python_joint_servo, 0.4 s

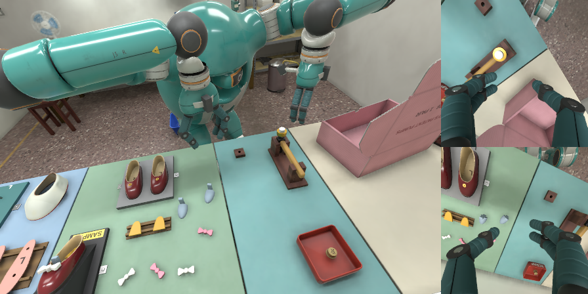R joints 123 89 -69 136 112 -92 -15, 368 -214 182, -1 0 -100, -2 100 0, 50, tips 0 -34 145, 12 33 147, -12 33 146. L joints 130 59 -78 118 -75 88 -157, 427 72 163, 1 -1 -100, -43 90 -1, 59, tips 0 39 145, 12 -37 147, -12 -37 147. Torso joints 309. Base. Camera 727 -362 507, -65 33 -69, 54 84 -10
right.servo_j([2.154, 1.558, -1.200, 2.372, 1.956, -1.601, -0.261])
right.gripper.move(0.050)
right.move_thumb(0.000, -0.034, 0.145)
right.move_index(0.012, 0.033, 0.147)
right.move_middle(-0.012, 0.033, 0.146)
left.servo_j([2.270, 1.037, -1.356, 2.060, -1.306, 1.532, -2.742])
left.gripper.move(0.059)
left.move_thumb(0.000, 0.039, 0.145)
left.move_index(0.012, -0.037, 0.147)
left.move_middle(-0.012, -0.037, 0.147)
torso.move(0.309)
base.move(0.000, 0.000, 0.000)

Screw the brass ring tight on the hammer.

left.servo_j([2.248, 1.183, -1.347, 2.044, -1.291, 1.560, -2.666])
left.gripper.move(0.061)
left.move_thumb(0.000, 0.040, 0.145)
left.move_index(0.012, -0.039, 0.147)
left.move_middle(-0.012, -0.038, 0.147)
